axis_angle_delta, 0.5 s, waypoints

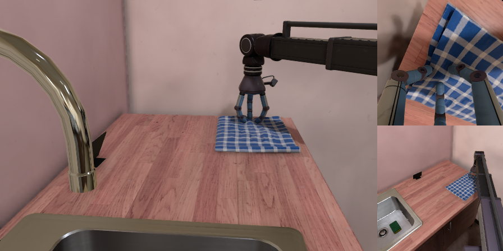R -52 -790 18, 0 0 -100, 71 70 0, 36, tips 0 -26 146, 23 13 147, -22 13 147. Camera 896 -37 369, -63 -71 -30, -75 66 -1

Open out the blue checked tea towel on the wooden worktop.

position: 0.0 -0.1 -0.1; rotation: 0.66 -0.75 -0.01 0.2; gripper: 2.2; thumb: 0.0 0.6 -0.1; index: -0.9 -0.5 -0.2; middle: 0.9 -0.5 -0.2
